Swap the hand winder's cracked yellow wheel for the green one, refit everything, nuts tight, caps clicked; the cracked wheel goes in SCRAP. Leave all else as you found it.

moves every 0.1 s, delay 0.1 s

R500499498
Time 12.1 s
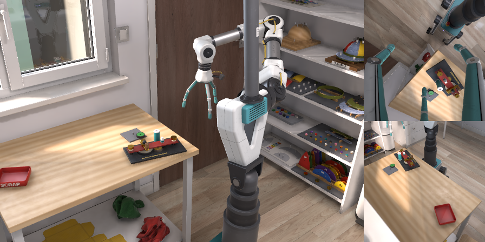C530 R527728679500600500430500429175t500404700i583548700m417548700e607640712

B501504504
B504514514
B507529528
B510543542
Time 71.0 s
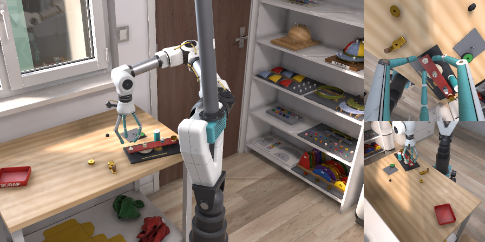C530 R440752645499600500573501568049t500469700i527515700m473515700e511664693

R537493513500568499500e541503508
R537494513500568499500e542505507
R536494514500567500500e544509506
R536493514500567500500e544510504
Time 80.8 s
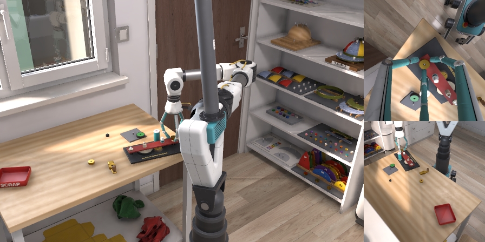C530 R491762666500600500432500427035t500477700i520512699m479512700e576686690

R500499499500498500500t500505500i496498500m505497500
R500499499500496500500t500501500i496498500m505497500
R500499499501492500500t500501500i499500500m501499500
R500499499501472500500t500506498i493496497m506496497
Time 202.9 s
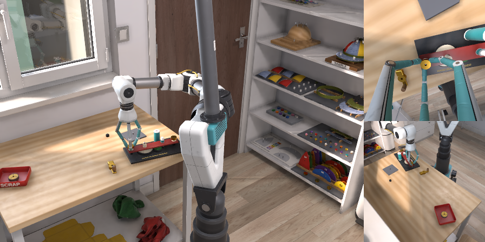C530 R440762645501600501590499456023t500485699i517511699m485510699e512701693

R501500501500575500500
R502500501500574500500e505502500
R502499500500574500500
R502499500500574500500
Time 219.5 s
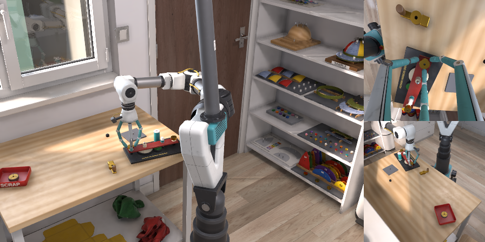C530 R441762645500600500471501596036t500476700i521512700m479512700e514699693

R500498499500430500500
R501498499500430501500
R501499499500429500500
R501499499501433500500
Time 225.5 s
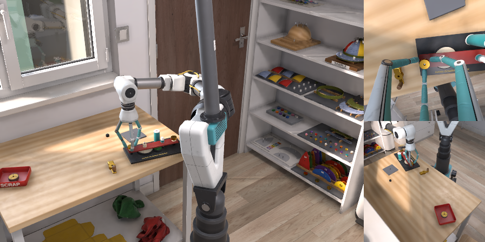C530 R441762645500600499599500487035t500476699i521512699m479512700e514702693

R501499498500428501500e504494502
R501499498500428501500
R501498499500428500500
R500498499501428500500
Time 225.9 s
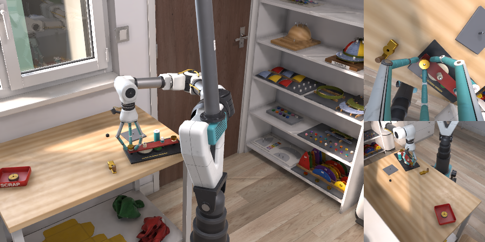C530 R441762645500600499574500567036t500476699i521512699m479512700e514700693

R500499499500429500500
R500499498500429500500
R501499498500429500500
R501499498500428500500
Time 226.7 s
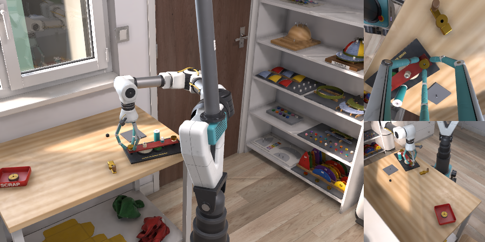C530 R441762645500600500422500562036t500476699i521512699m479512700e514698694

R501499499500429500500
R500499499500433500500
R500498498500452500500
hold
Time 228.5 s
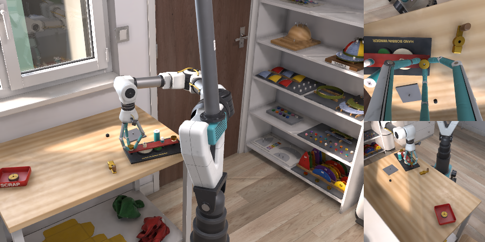C530 R441762645500600500402501521024t500481699i516509699m485511699e514698694

R500498498500574500500
R500498499500574501500m514488494
R500498498500574500500
R500498498500574500500e503501500
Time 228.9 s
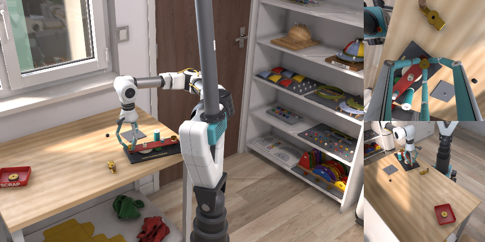C530 R441762645501600500455501589023t500482699i515509699m485510699e514699693

R500498498500574500500
R500498498501573500500
R500498498501573500500
R500498499500574500500
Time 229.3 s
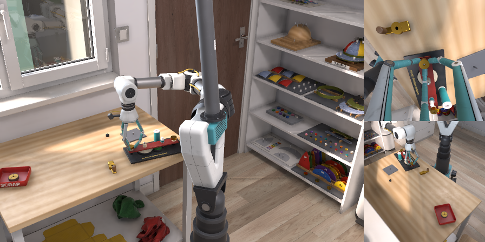C530 R441762645500600500541500591023t500482699i515509699m485510699e514700693

R500498499500574501500
R500498499500574501500e504502501
R500498499500574500500
R500498499500574500500
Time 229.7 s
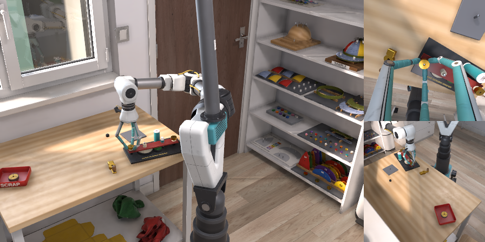C530 R441763645500600499597500526023t500482699i515509699m485510699e514702693

R500498499500574500500
R500498499501574500500
R500498499500574500500
R500498499500574500500e501502500
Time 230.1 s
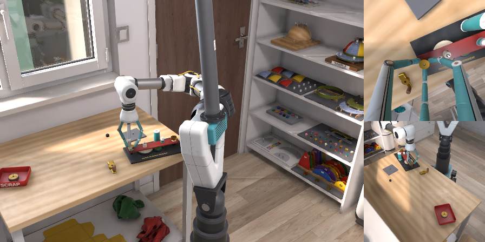C530 R441763645500600500581500441023t500482699i515509699m485510699e514703693

R500498499500574500500
R500498499500574500500i485493495m513487494
R500498499500570500500
R501498499500549500500t500510497i485496495m509486495
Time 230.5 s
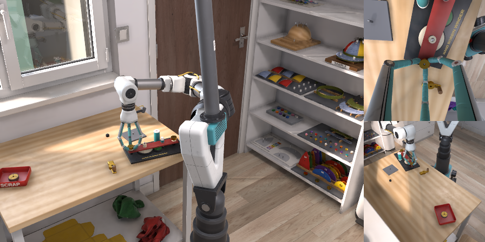C530 R441763645500600500505500400023t500482699i517508699m487512699e514704693

Rt500511497i483496495m510484495
R501498499500508500500i481497495
Rm512490495
Ri481497494m512491495
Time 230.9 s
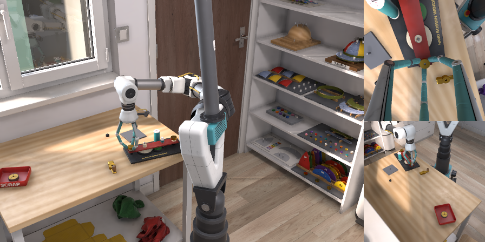C530 R440762645499600500463500407023t500482699i518507699m486507699e514705692

R502499498500502499500
R502499498500511499500
R501499497500521500500i480498494m513491495
R501499497500528500500
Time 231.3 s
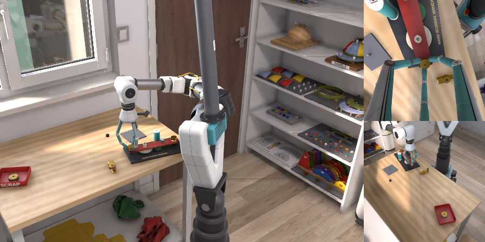C530 R440762645500600500459500409023t500483699i519507699m486508699e514705692

R501499497500529500500
R501499497500521500500i479500494
hold
R500499498500504500500i479503495m513486495
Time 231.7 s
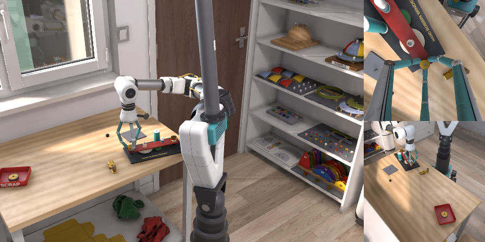C530 R441763645500600500433500426023t500483699i518505699m486511699e514706692

hold
hold
Rt500507498i485502496m509489496
Rt500502499i495501499m503496499
Rt500499500i501500500m499500500
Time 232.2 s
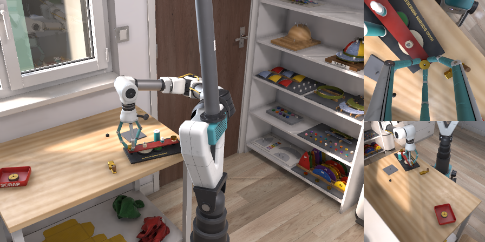C530 R441762645500600500430500428023t500483699i517505699m485511700e514706692

R499498499t500499500i501501500m499501500
R500496499t500499500i501502500m498501500
R500493499t500498500i501502500m498501500
R500488498t500494500i504504500m494503500
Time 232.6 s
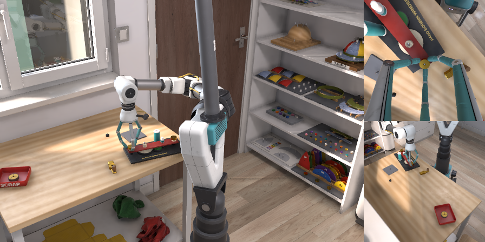C530 R441762645500600500430500428028t500480699i520506699m484513700e514706692

R499484497500498500500t500488500i509509500m490504500
R493480489500487500500t500484501i512511500m486506500e488491498
R485478480500473500500t500482501i514511500m484507500e476487495
R476482469501458500500i511507500e464482491
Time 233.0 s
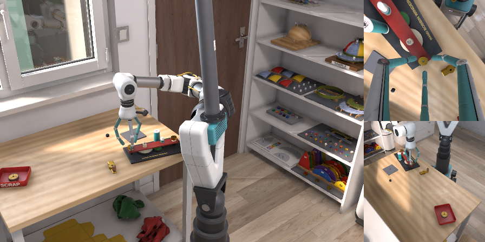C530 R439757643500600500437500423055t500466699i530516699m472518700e512704692

R470490462501448500500i506504500m493503500e458486486
R467504459500443500500
R467516459500443500500
R471526464500450500500
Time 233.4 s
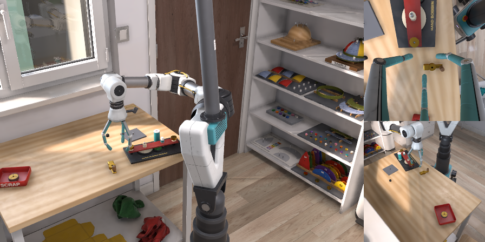C530 R429755631500600500493500400074t500457700i538521699m462522700e497699687

R478528471500460501500
R487520482500475501500
R495510492
hold
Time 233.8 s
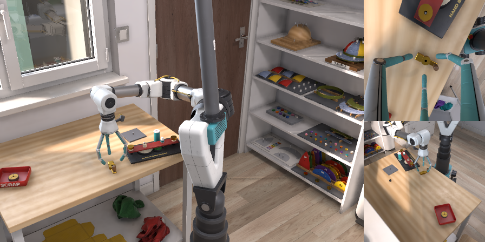C530 R421763622500600500537500407074t500457700i538521699m462522700e487703681

hold
hold
R501509498t500503500i498499500m503498500
R501519498t500505500i496498500m504497500
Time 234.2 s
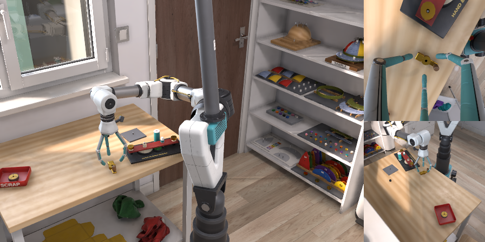C530 R421764622500600500538500407074t500457700i538521699m462522700e486704681

R501525498t500505500m505497500
R501522499t500505500i496498500m505497500
R501514499t500505500i496498500m505497500
Rt500506500i496498500m505497500
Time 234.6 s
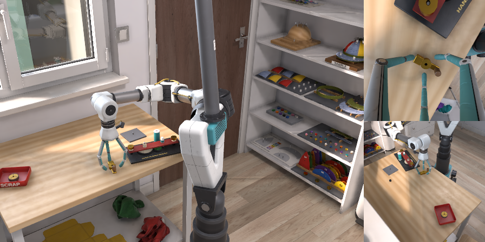C530 R421772622500600500538500407062t500463700i533519699m468518700e487707680

Rt500500499i496498500m505497500
Rt500498500i496497500m505497500
Ri496497500m505497500
R500500499i496497500m505497500
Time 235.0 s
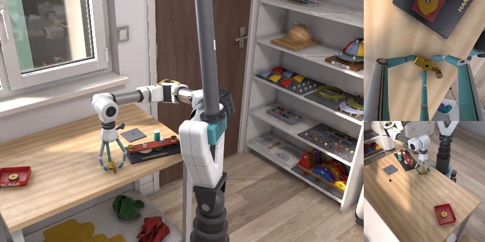C530 R421773622500600500538500407054t500464700i528516700m474515700e488708680

Ri496498500m505497500
Ri495498500m505497500
Ri496498500m505497500
Ri496498500m505497500
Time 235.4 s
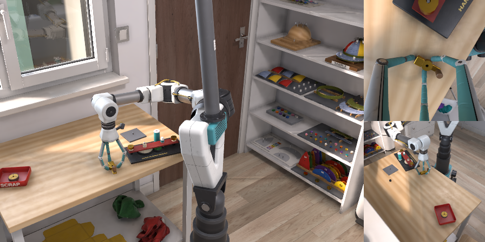C530 R421773622500600500538500407046t500463700i523514699m479512700e488708680

Ri496497500m505497500
Ri496498500m501500500
Rt500503499i498499499m503499499
Rt500507498i493496497m508496497
Rt500511498i488493496m514493496
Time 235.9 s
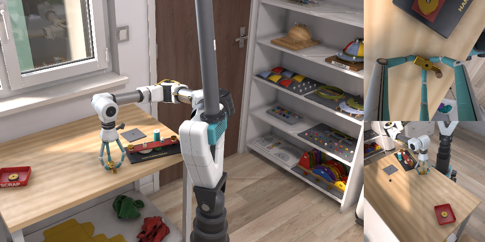C530 R421773622500600500538500407042t500465699i521512699m480511700e488708680

Rt500511498i486492496m516492495
R501498499t500513497i482491494m519490493
R501495499t500513497i481490494m520489493
R504486502
R510474508
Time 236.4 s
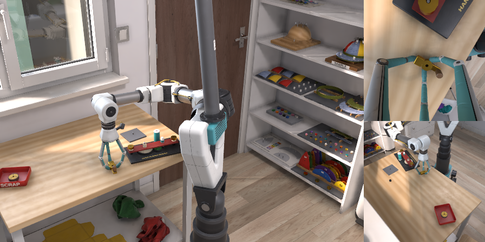C530 R421773622500600500538500407038t500467698i520511699m482510699e488708680

R520462516i481490493
R530454525
R539454533
R545461539500499500500
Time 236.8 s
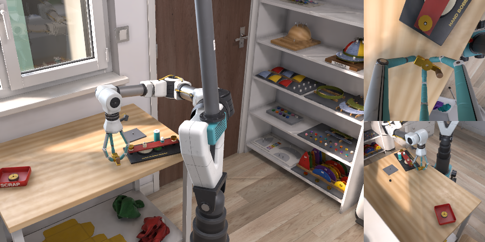C530 R427762627500600500538500407038t500467698i520511699m482510699e493703685

R549473543
R552487546
R550499544
R543511537
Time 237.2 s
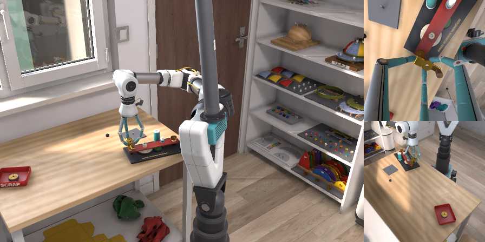C530 R443752642499600500539500408038t500467698i520511699m482510699e514697694

R530514525
R516511513
hold
hold
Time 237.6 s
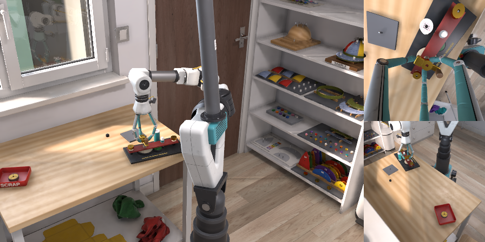C530 R455756653499600500539500408038t500467698i520511699m482510699e532696696

hold
R500503499500499499500i480491493m520490493
R500508500499500499500
R500510500499500499500e503500500
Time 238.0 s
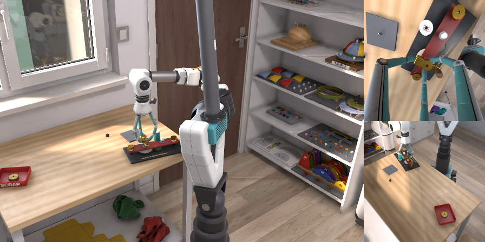C530 R456757653500600500539500408038t500467698i520511699m482510699e532697696

R500507500
R499502499
R500500497
R501499497
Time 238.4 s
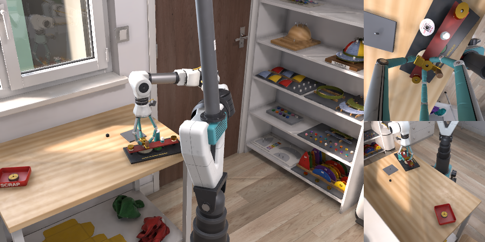C530 R456760653501600499539499408038t500467698i520511699m482510699e532697696

R502500498
hold
R501499500
R500499500
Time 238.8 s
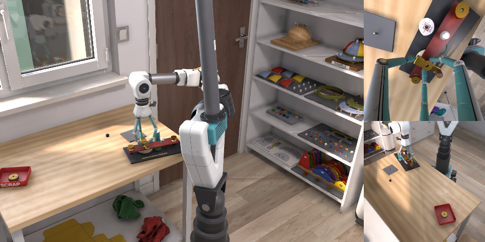C530 R456760653501600499539499408038t500467698i520511699m482510699e532697696

R499499500
R499499499
R500500498
R501502497
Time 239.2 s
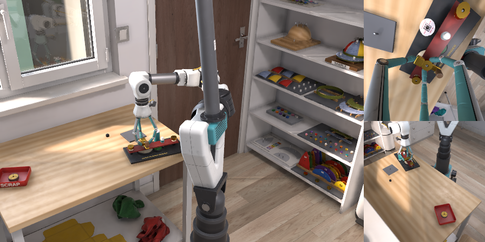C530 R455761653501600499539499408038t500467698i520511699m482510699e532697696

R501504498
R501504499
R500504499
Ri479491493m521490493
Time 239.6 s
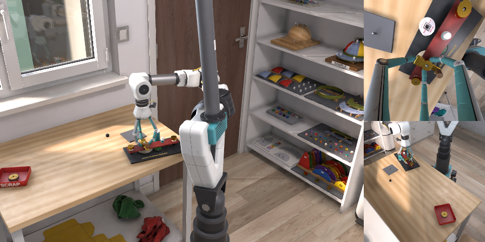C530 R456762653501600499539499408038t500467698i520511699m482510699e532697696

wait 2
R501500498t500506499i489495497m511495497
Rt500499500i500499500m500499500
R501500498500499500500i501500500m499500500
R500499499t500499500i501501500m499501500
R500494499t500499500i501502500m499502500
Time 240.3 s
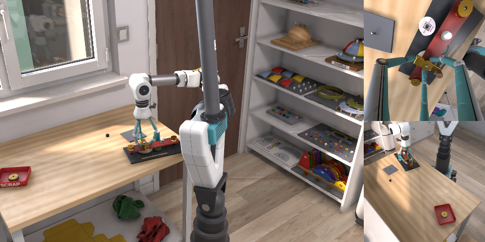C530 R456763653500600499539499408041t500466698i521511699m480511699e532698696

R500487499t500498500i502502500m498502500
R501477498t500492500i510506500m490506500
R501472498t500493501i510506500m488507500
R501477499500501500500t500496501
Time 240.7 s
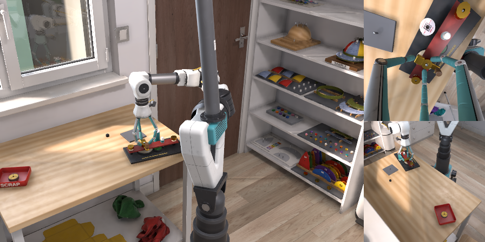C530 R456760653500600499540499408049t500463699i524514699m477514700e532697696

Rt500501501i503502500
R500496499t500503500m499500500
Rt500504500i501500500
hold
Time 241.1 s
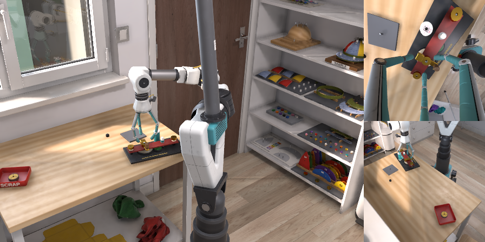C530 R456754653500600499539499408064t500460700i532519699m468519700e532695697

R499498499t500502500i498498500m502499500
R494495504t500507500i493496500m507496500
R487492509t500512500i490494500m510494500
R478493515t500512500i490494500m510494500
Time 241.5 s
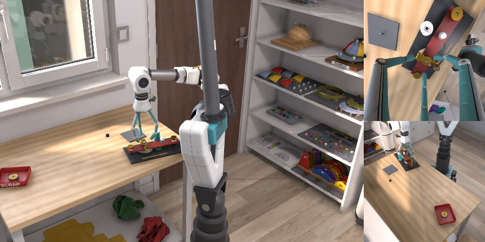C530 R455754653501600499539498408058t500464700i530517699m470518700e531695697

R471496519t500503499i496498499m504498499
R466500523t500507498i490494497m511494497
R464502526501500501500t500501500i499500500m501499500
R463505526t500507499i493496499m507496499
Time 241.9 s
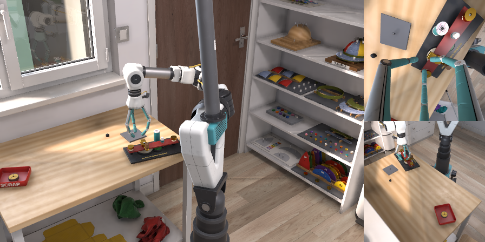C530 R446753660501600498539498408036t500474699i520512698m480512699e525696696

R463507526t500498501i503502502m496502502
R463509526t500499501e476501495
R463510526
R463510526
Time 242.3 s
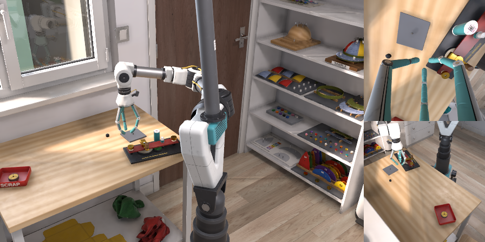C530 R433755670501600498539498408031t500477699i518511699m481511699e517697694

R463511526
R464513525502500501500
R465514525
R467515523
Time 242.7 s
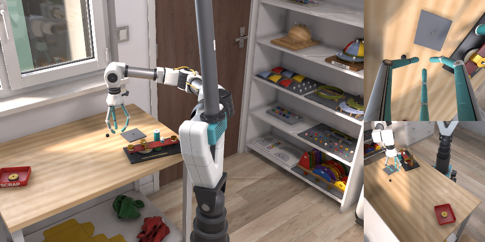C530 R420760680500600499539499408034t500476700i520511699m480512700e507697692

R469516522
R475517517
R481516513
R490511507
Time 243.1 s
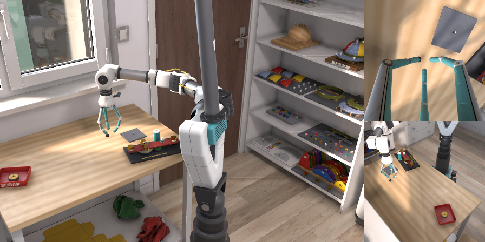C530 R408766688500600499539499408034t500476700i520511699m480512700e498699688

hold
R499500499
hold
hold
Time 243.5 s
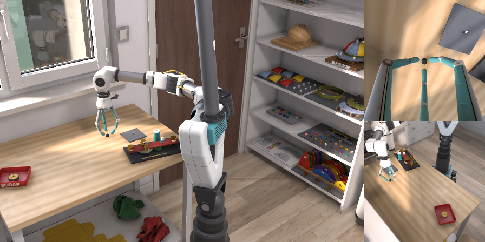C530 R406769690500600500539500408034t500476700i520511699m480512700e495700687

R501503498t500503500i498499500m503498500
R501507498t500505500i496498500m505497500
R501510498t500505500
R500508499t500505500i496498500m505497500
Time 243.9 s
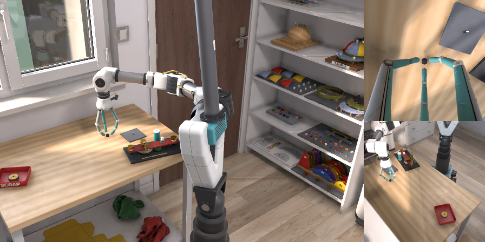C530 R406770690500600500539500408029t500479700i518511699m482510700e495700686

R500505499t500505500i496497500m505497500
Rt500505500i496497500m505497500
Rt500505500i496497500m505497500
Rt500501500i499500500m501500500
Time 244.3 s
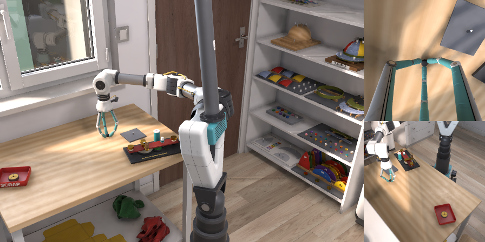C530 R405773690500600500539500408017t500485700i513508700m488507700e495701686

Rt500504498i495497498m506497497
Rt500506498i492496497m508496497
R501496498
R503491497
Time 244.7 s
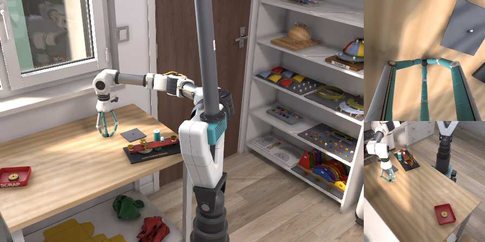C530 R405773690500600500539500408014t500486699i513507699m489506699e495702686

R511482491i493495497
R522475483
R536471472
R547470464
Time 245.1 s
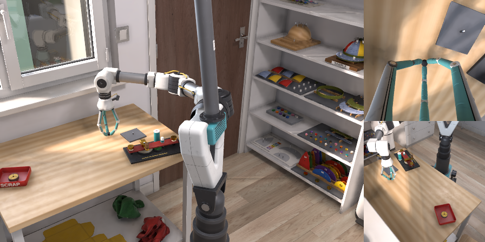C530 R408768688500600500539500408014t500487699i512507699m489506700e498700688

R554472459
R557475457
R558478456
R558481455e538492509
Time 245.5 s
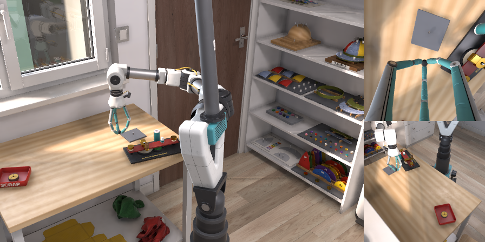C530 R425759675499600501539501408014t500487700i512507699m489506700e513698693

R559484455
R557489455
R551499461
R540508468
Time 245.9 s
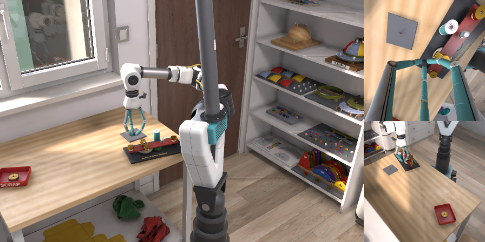C530 R446753659499600501539501408014t500487700i512507699m489506700e526695696

R525509480
hold
hold
hold
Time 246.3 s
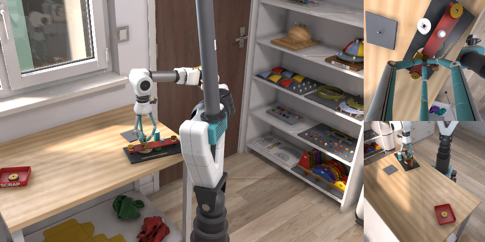C530 R456756651499600501539501408014t500487700i512507699m489506700e531696696

hold
R501501499
R501503500
R501505500t500505498i494496498m507495497
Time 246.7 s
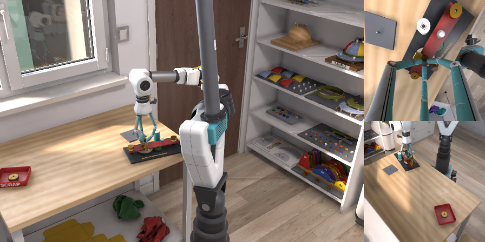C530 R456756651500600500539500408014t500487700i512507699m489506700e531696696

R501504499499500501500
R500504498
hold
R500501499
